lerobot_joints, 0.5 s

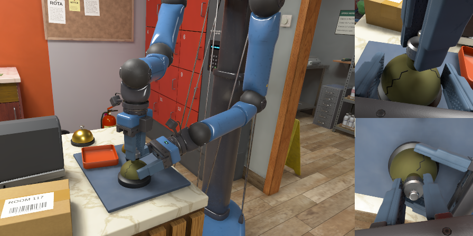R joints -36 49 47 0 -96 -66, 579 144 93, 0 0 -100, -98 -21 0, 28. L joints -2 -9 96 47 -19 130, 578 145 53, 92 -27 -28, -28 -96 0, 81. Torso joints 711. Base. Camera 1002 669 442, -70 -63 -33, -68 73 6
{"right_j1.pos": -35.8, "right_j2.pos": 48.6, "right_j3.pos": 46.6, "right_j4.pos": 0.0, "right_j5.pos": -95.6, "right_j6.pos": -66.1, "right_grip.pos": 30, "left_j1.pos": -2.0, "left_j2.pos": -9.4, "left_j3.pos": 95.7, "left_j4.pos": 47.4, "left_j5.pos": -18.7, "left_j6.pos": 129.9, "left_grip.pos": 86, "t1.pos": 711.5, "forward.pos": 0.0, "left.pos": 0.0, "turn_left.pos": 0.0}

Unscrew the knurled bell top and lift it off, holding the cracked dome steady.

{"right_j1.pos": -35.8, "right_j2.pos": 48.7, "right_j3.pos": 46.5, "right_j4.pos": -0.1, "right_j5.pos": -95.4, "right_j6.pos": -128.3, "right_grip.pos": 19, "left_j1.pos": -2.0, "left_j2.pos": -9.4, "left_j3.pos": 95.7, "left_j4.pos": 47.4, "left_j5.pos": -18.7, "left_j6.pos": 130.0, "left_grip.pos": 74, "t1.pos": 711.5, "forward.pos": 0.1, "left.pos": 0.1, "turn_left.pos": 0.0}
